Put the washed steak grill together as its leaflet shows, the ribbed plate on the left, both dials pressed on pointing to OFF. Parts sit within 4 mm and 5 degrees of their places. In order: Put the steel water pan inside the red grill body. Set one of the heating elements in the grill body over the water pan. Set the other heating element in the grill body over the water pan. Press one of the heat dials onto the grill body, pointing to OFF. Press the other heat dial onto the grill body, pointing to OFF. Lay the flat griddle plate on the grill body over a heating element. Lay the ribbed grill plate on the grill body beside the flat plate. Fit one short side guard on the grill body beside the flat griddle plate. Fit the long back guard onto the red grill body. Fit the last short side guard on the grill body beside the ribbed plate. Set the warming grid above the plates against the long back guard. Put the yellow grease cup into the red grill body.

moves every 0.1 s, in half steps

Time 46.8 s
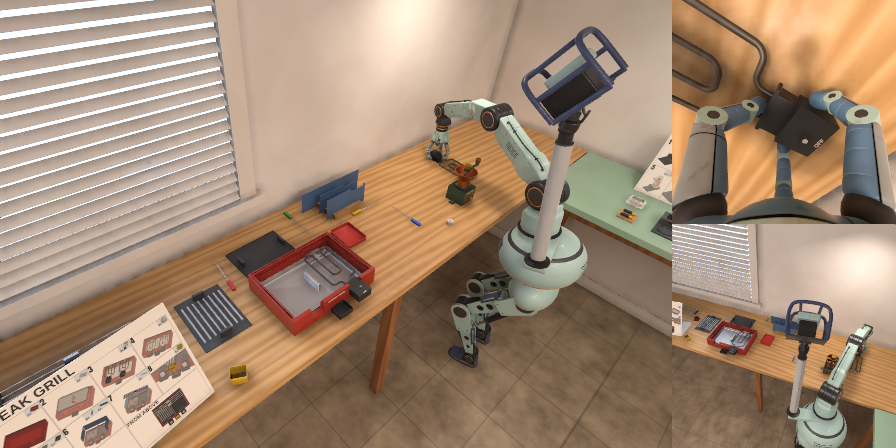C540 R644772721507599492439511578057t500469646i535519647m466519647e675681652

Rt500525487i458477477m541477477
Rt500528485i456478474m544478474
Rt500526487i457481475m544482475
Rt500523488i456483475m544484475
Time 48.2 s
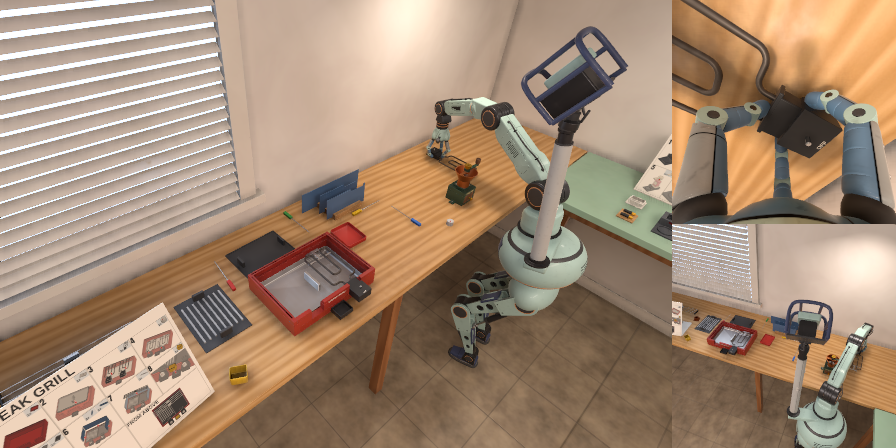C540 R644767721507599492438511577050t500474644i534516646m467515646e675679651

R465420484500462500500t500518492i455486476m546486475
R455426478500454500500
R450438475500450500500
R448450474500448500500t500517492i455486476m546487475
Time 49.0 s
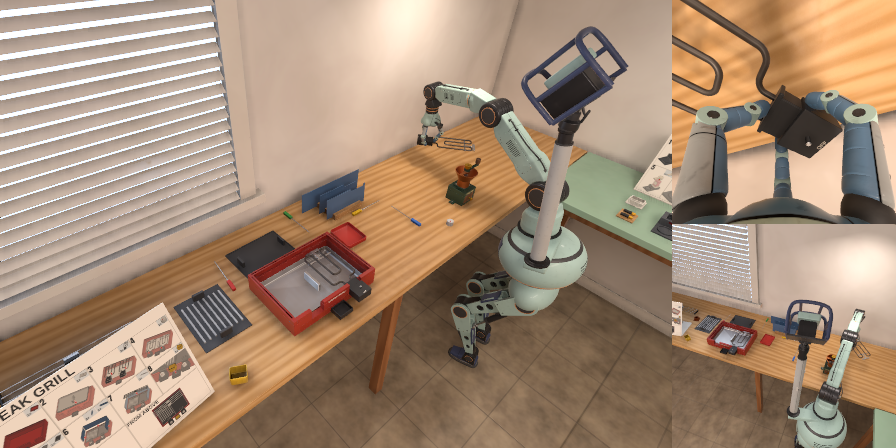C540 R623742711509600499402509515050t500474644i534516646m467515646e667672640

R442464465500448500500
R439466461500450500500t500515494i454488475m546488475
R441468459500452500500t500514494
R444474462500458500500m547489475
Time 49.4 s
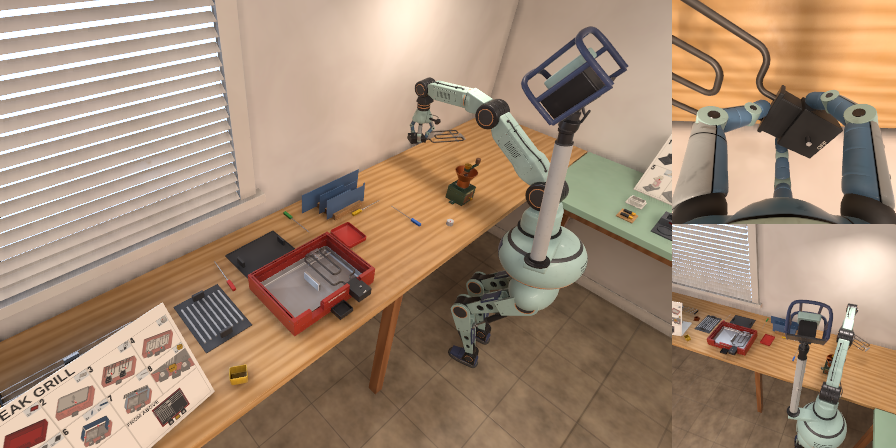C540 R610735702509600503403509476050t500474644i534516646m467515646e662671635

R456482469500470500500
R474490481500484500500t500513495i453488475
hold
Rt500512495i453489475
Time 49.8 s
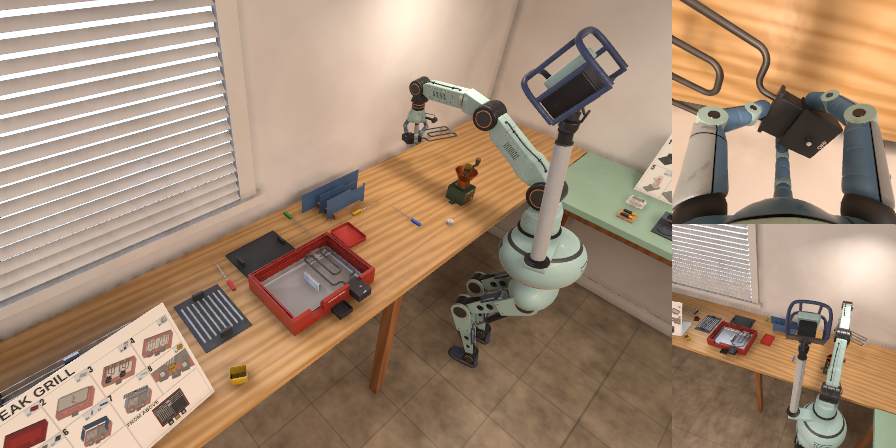C540 R604732698508600504408509463050t500474644i534516646m467516646e659671633

Rm547489474
Rm547490474
Rt500511496 B500501501
Ri452490475 B501504504
B502508508
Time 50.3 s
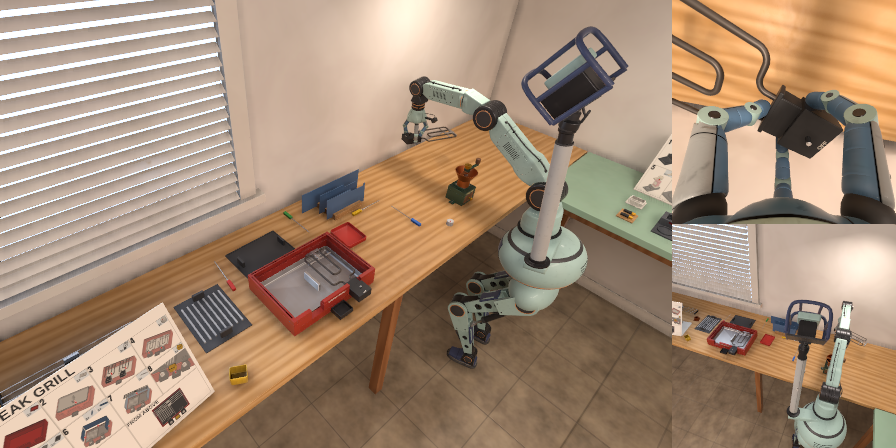C540 R603732697508600504408509462050t500474644i534516646m467516646e659671632

B503511512
B504514515
B505517518
B505520521
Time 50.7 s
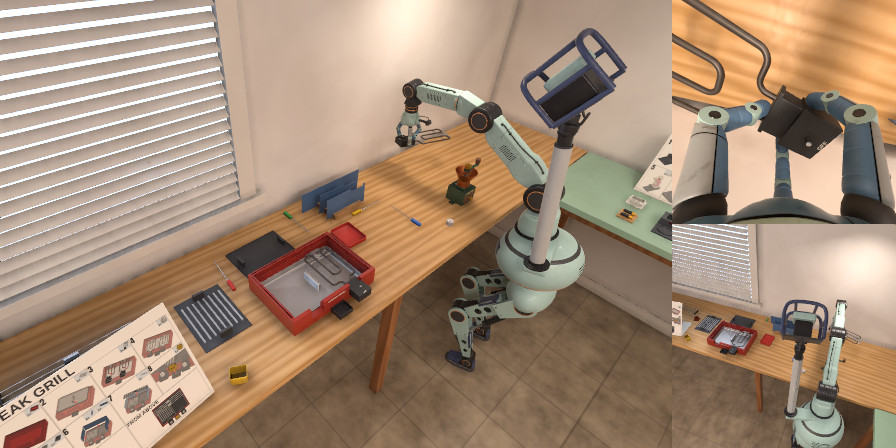C540 R593732689508600504409509458050t500475644i533517646m467516646e652671626

B506523524
B506525527
B507527530
B507529532
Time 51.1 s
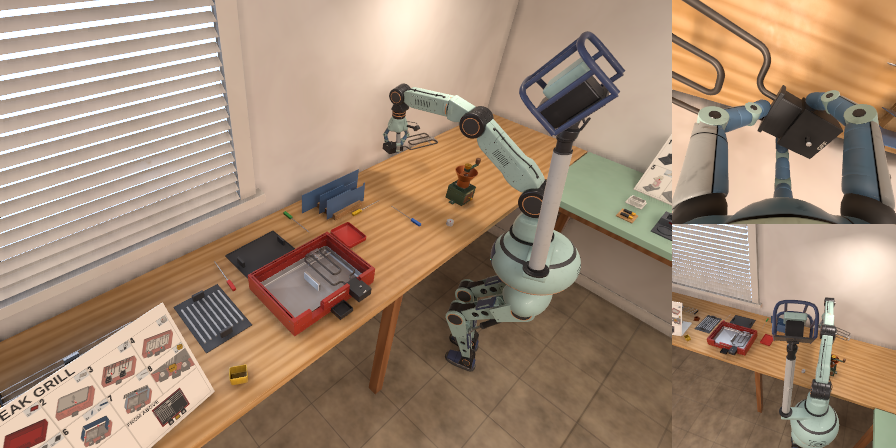C540 R576732672508600505413509451050t500475644i533517646m467516646e640671615

B508532533
Rt500510496 B508534535
Rm548490474 B508535537
R501498498 B509537540
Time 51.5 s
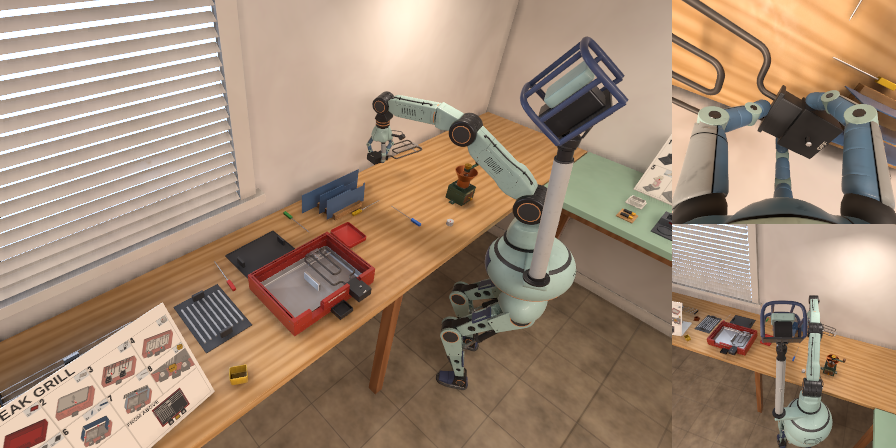C540 R556732647507600506419509442050t500475644i534517646m467516646e625671597

B509538541
B509538541
B509538540
Ri452489474 B510539541
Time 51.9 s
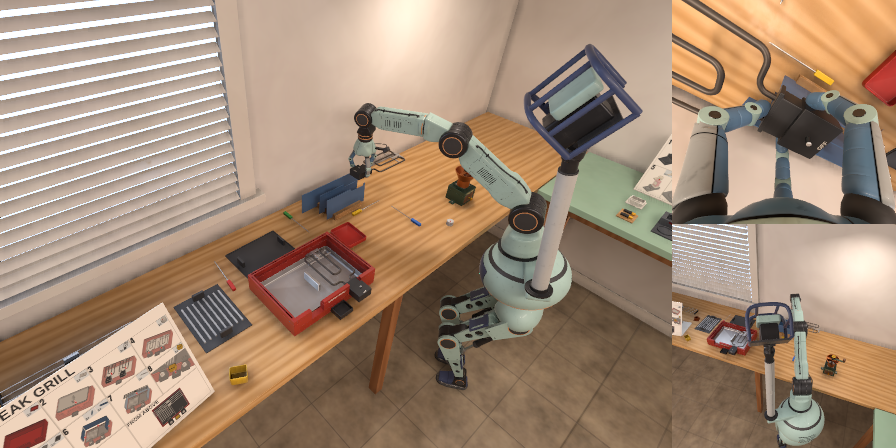C540 R536732616506600507427509432050t500475644i534517646m467516646e611671575

B510539542
B509539542
B509539541
B509538540
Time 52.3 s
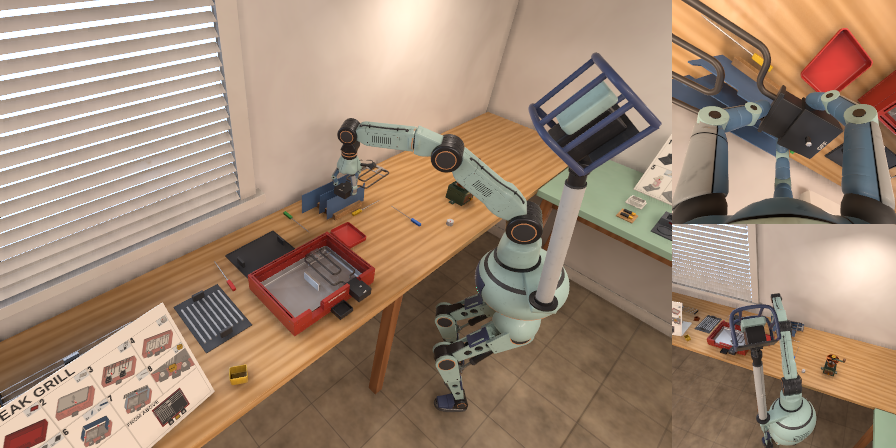C540 R521732587506600507435509425050t500475644i534517646m467516646e599671551

B509537539
B508535537
B508534536
B508532535
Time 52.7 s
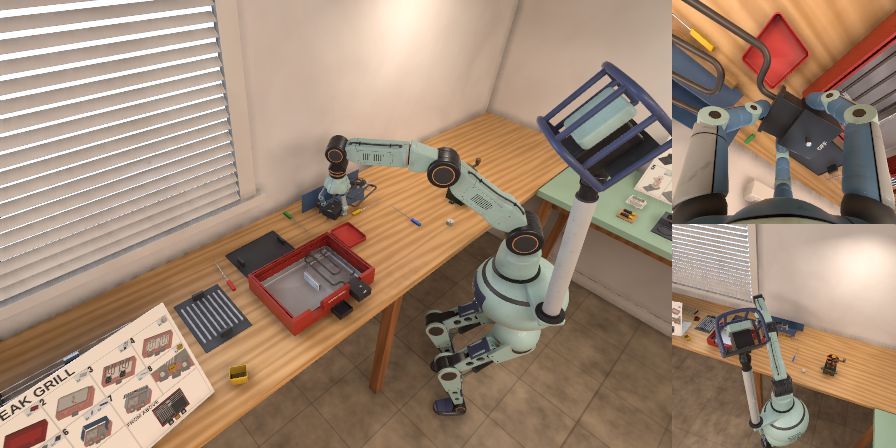C540 R509732550504600508445509417050t500475644i534517646m467516646e592671528

B508530532
B507528530
B506526527
B506523524
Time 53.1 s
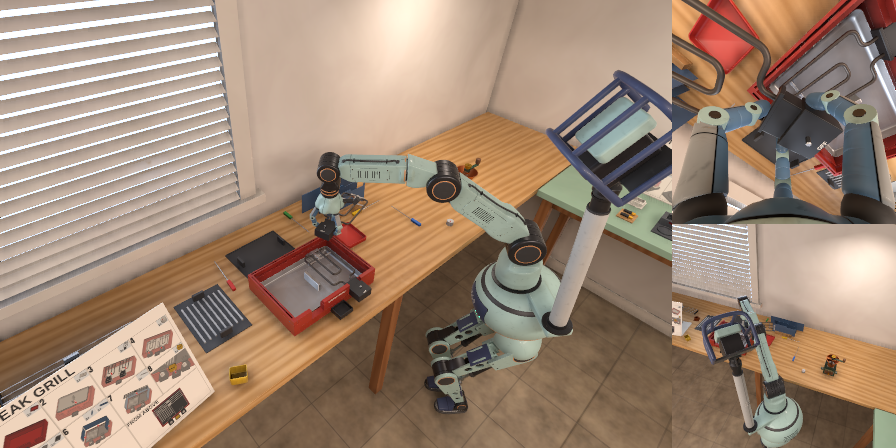C540 R503732523504600508453509412050t500475644i534517646m467516646e587671510

B506520522
B505517519
B504515516
B503512512
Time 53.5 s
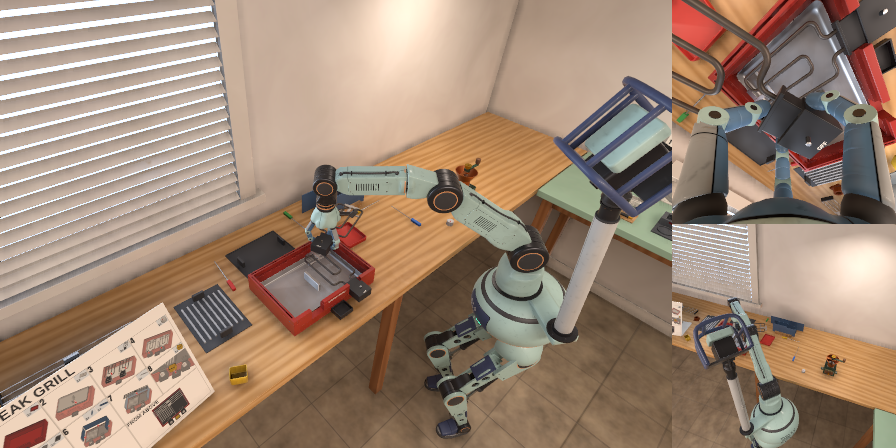C540 R500732506503600509459509409050t500475644i534517646m467516646e585671497

B502509509
B501505506
hold
Rt500509496
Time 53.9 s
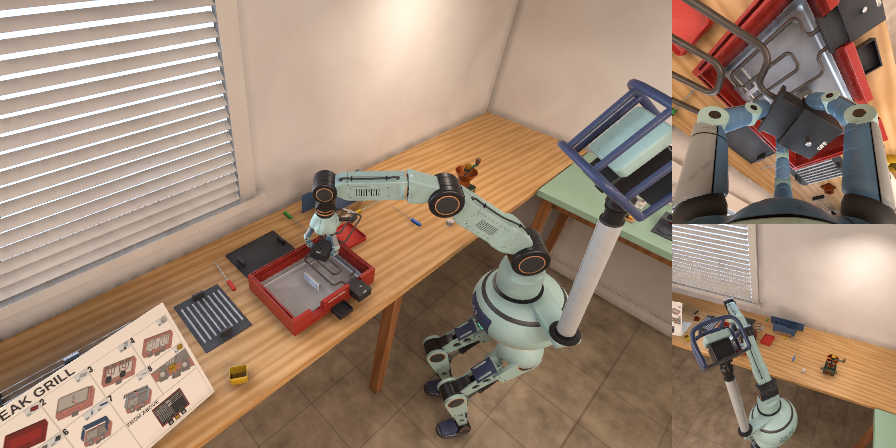C540 R500732500503600509461509409050t500475644i534517646m467516646e585671493

hold
hold
hold
R500494500
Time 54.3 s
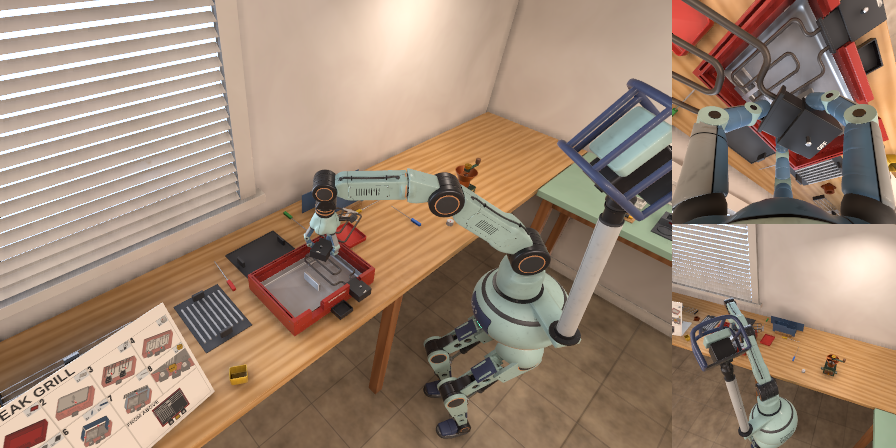C540 R500732500503600508460509409050t500474644i534517646m467516646e585671494

R500482500e500484500
R498466499e500462500
R496452500e500444500
R497444501500500500500e500440500
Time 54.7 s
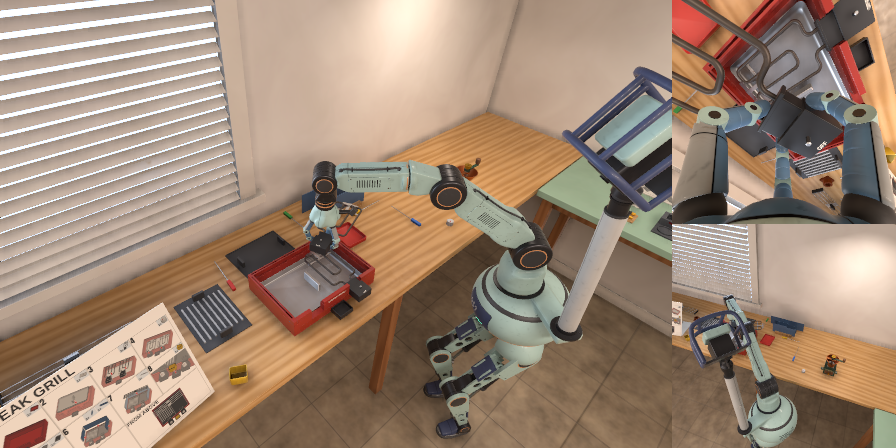C540 R499724500503600508460509409050t500474644i534517646m467516646e585664493

R500440500e500438500
R500446500e501438498
R498456499e501436498
R498460499500500500500e501432498
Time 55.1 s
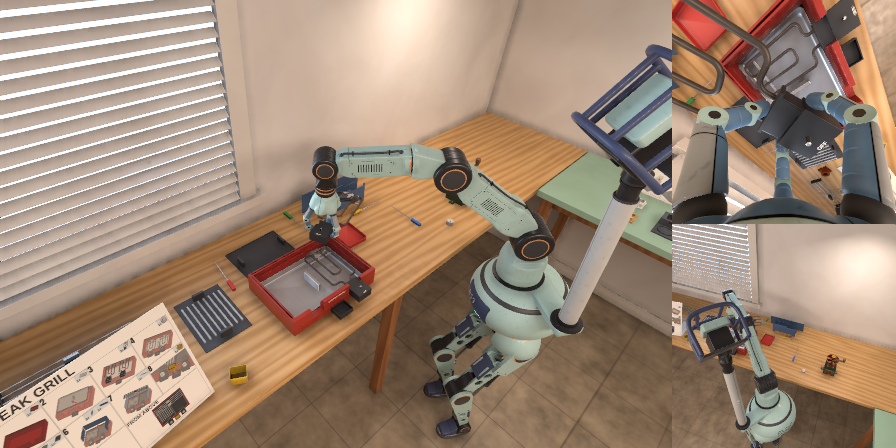C540 R499712500502600508460508409050t500474644i534517646m467516646e585650493

R500468500e501430498
R504484500t500509497e500440500
R504502500501500498500e500472500
hold
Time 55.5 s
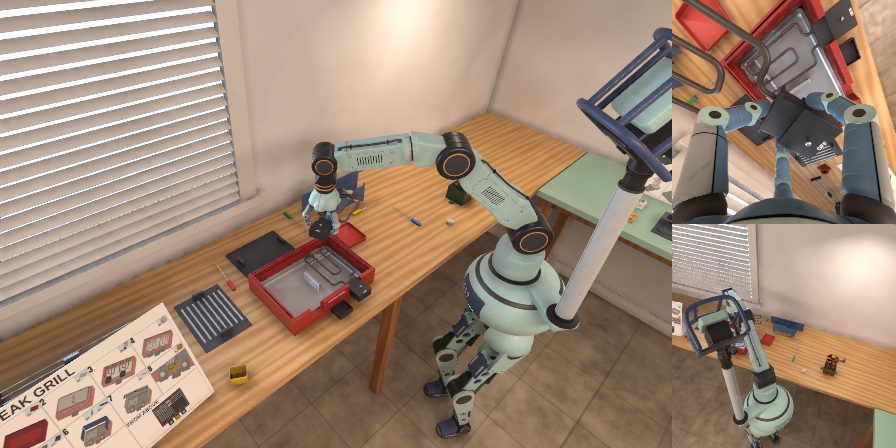C540 R499711500503600508461509409050t500474645i534517646m467516646e585638493

hold
hold
hold
R495512482500488500500
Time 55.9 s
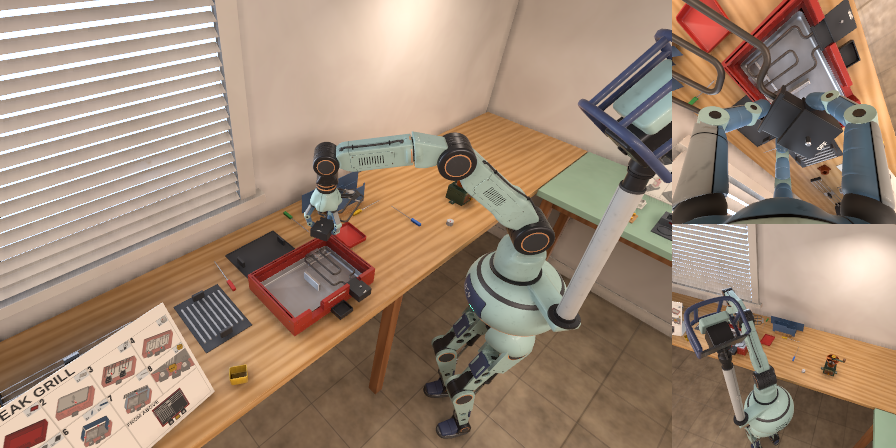C540 R500710500503600508462509408050t500474645i533517646m467516646e585639493

R495526463500474500500
R495540445500462500500
R493548434500454500500
R492552428502450501500
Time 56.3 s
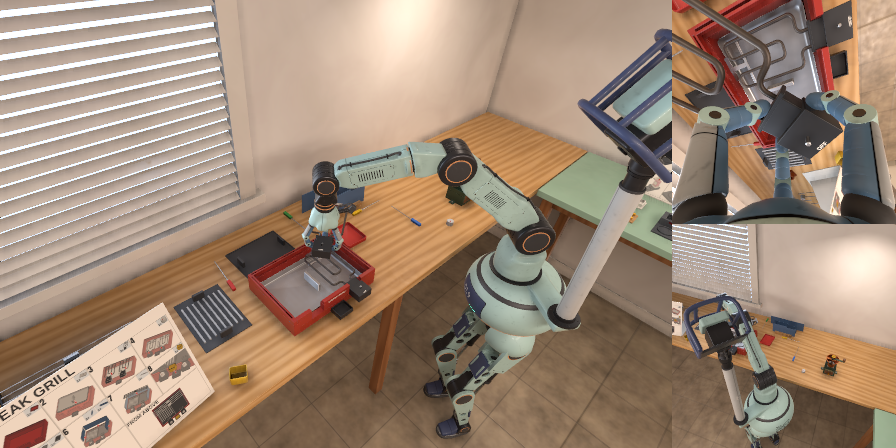C540 R498720488500600509491509401050t500474645i533517646m467516646e584640488

R492554428502448501500
R493556426500448500500
R493556426499448502500
R493558426499448502500
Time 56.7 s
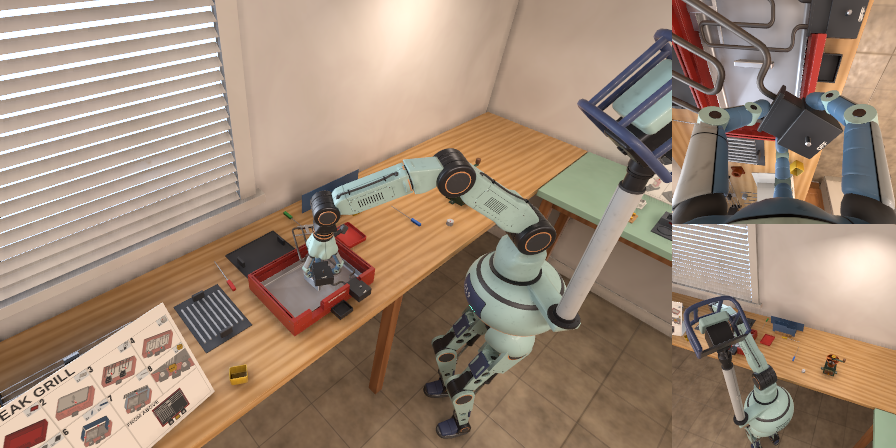C540 R497733471496600508531509405050t500474645i534517646m467516646e582644481

R494552432499450502500
R496548440500450500500
R495544449500454500500
R497542465499466502500
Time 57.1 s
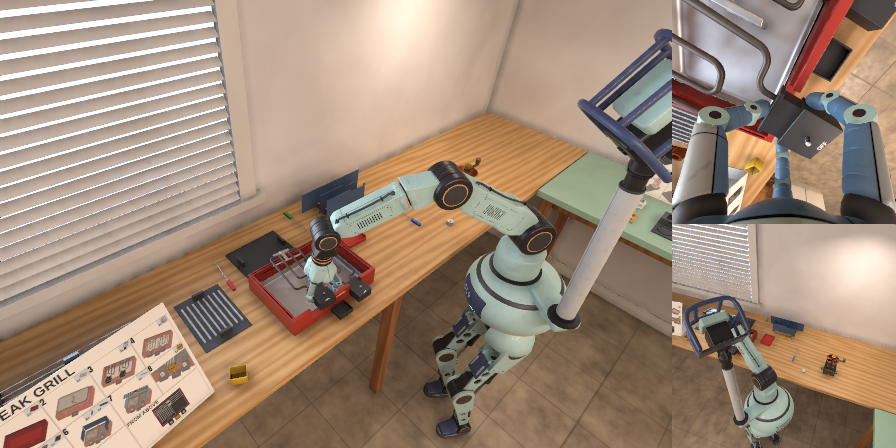C540 R495744459494600507562509422050t500474645i534517646m467516646e579650475

R498538477499478502500
R500522488
hold
hold
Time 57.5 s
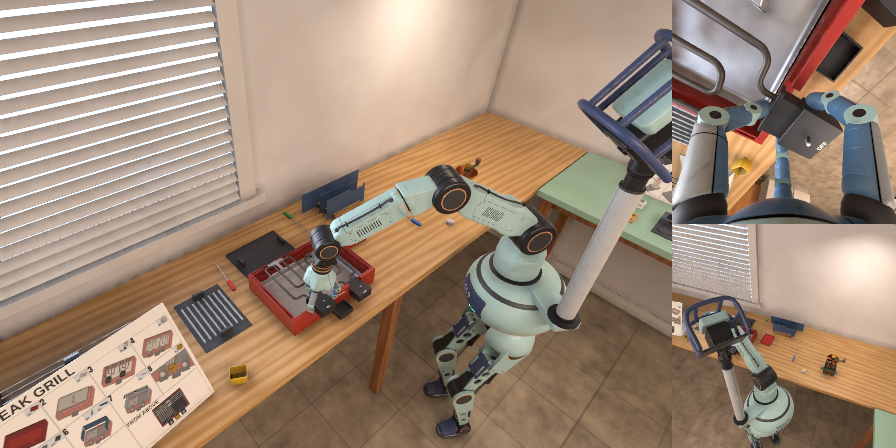C540 R495748456493600506567509427050t500474645i534517646m467516646e578652473

hold
R499518502
R498536503502500501500
R501544503
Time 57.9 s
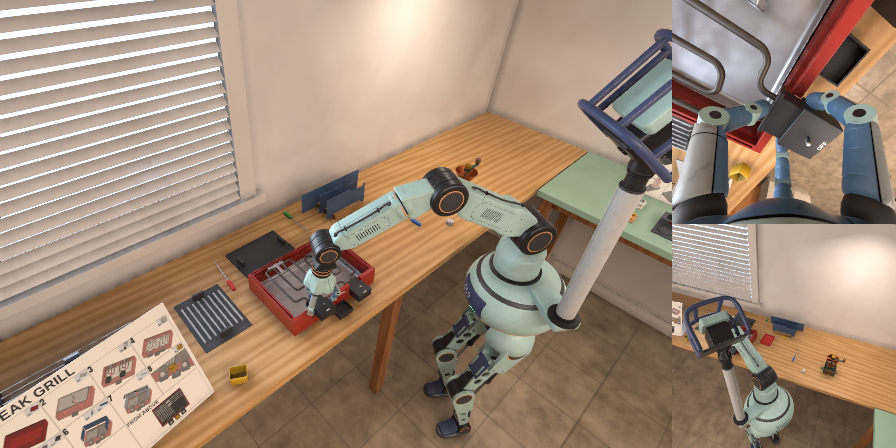C540 R495754457493600506567509427050t500474645i534517646m467516646e577654473

R500542500
R500534500
R500524500
R500520500
